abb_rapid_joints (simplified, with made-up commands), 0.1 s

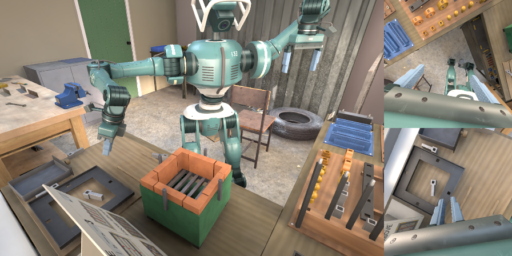R joints 92 79 -94 102 -106 98 -58, 400 -501 172, -6 -33 -94, -98 19 0, 15. L joints -13 134 40 114 -43 89 -136, 340 241 395, 0 0 -100, 0 -100 0, 110. Torso joints 423. Base. Camera 1044 -323 574, -86 17 -48, 20 98 -2
T_ROB_R: MoveAbsJ [92.2,79.0,-94.3,101.6,-106.4,98.5,-57.5], v10, fine, tool0;
T_ROB_R: g_MoveTo 15.5;
T_ROB_L: MoveAbsJ [-13.1,134.2,40.2,113.7,-42.7,88.9,-135.5], v10, fine, tool0;
T_ROB_L: g_MoveTo 110.0;
Set_torso [422.9];
Set_base [0.0,0.0,0.0];

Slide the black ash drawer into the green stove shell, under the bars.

T_ROB_R: MoveAbsJ [89.9,87.0,-95.2,103.2,-112.8,90.3,-75.5], v400, fine, tool0;
Set_base [0.0,0.1,0.0];
